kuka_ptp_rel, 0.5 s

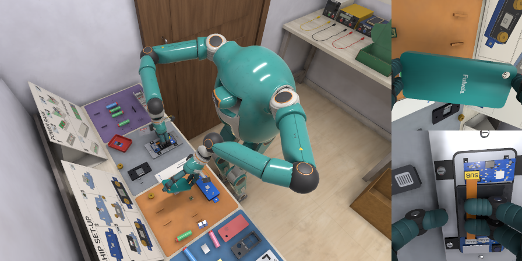R joints 88 49 -78 104 84 -81 -18, 445 -102 15, 0 -1 -100, -3 100 -1, 15, tips 0 -17 129, 12 15 129, -12 15 129. L joints 86 77 -73 127 -125 69 83, 515 217 128, 61 -4 -79, 79 8 61, 120, tips 0 70 145, 12 -66 147, -12 -68 147. Torso joints 466. Base. Camera 691 628 1008, -33 -54 -78, -85 53 0

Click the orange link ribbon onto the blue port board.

R: PTP_REL {A1 2.49, A2 0.98, A3 -0.13, A4 0.86, A5 2.34, A6 -0.61, A7 0.29}
R: GRIP(17.6)
R: SET_index({index_x 0.0, index_y 0.0, index_z 0.5})
R: SET_middle({middle_x 0.0, middle_y 0.1, middle_z -0.6})
L: PTP_REL {A1 0.06, A2 0.15, A3 0.07, A4 0.18, A5 0.02, A6 0.04, A7 0.05}
L: GRIP(104.5)
